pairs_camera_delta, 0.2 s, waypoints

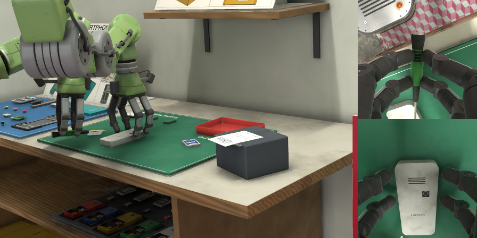R -125 25 1571, 7 97 23, 71 12 -69, 57, tips 18 -37 146, 18 36 146, -18 36 146, -18 -36 146. L -277 28 1506, -6 99 14, -36 -15 92, 6, tips 18 11 146, 18 -11 146, -18 -11 146, -18 10 145. Base. Camera 1245, -7 -97 -24

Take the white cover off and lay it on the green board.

R: position x=+1 y=+7 z=+2 rotation rx=+0.2 ry=+0.0 rz=-0.1 grip=+3 thumb thumb_x=+0 thumb_y=-1 thumb_z=+0 index index_x=+0 index_y=+2 index_z=+0 middle middle_x=+0 middle_y=+2 middle_z=+0 ring ring_x=+0 ring_y=-2 ring_z=+0 | L: position x=+0 y=+0 z=+0 grip=-6 thumb thumb_x=+0 thumb_y=-15 thumb_z=-7 index index_x=+0 index_y=+22 index_z=-11 middle middle_x=+0 middle_y=+19 middle_z=-9 ring ring_x=+0 ring_y=-20 ring_z=-10 | base forward=+0 left=+0 turn_left=+0.0
